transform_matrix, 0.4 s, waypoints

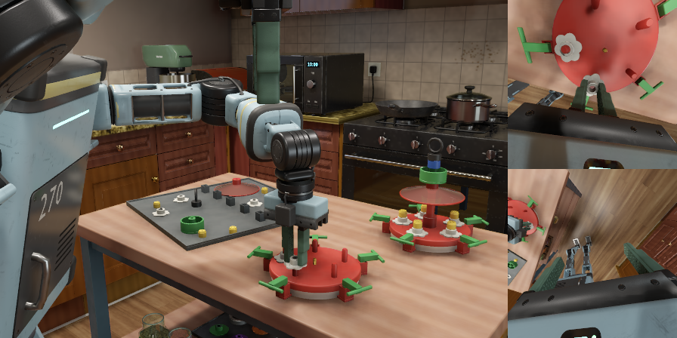R 422 -266 425, 0 0 -100, 0 -100 0, 110. L 490 79 72, 0 1 -100, 80 -60 0, 19. Base. Camera 399 -795 473, 2 97 -25, 100 -2 -2
right matrix: 1.000 0.001 -0.001 0.422 0.001 -1.000 0.001 -0.266 -0.001 -0.001 -1.000 0.425; gripper: 0.110
left matrix: 0.605 0.796 0.004 0.490 0.796 -0.605 0.009 0.079 0.010 -0.002 -1.000 0.072; gripper: 0.019
base: 0.000 0.000 0.000

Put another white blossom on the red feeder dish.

right matrix: 1.000 0.001 -0.001 0.422 0.001 -1.000 0.001 -0.265 -0.001 -0.001 -1.000 0.426
left matrix: 0.605 0.797 0.004 0.489 0.796 -0.605 0.009 0.079 0.009 -0.002 -1.000 0.054; gripper: 0.018
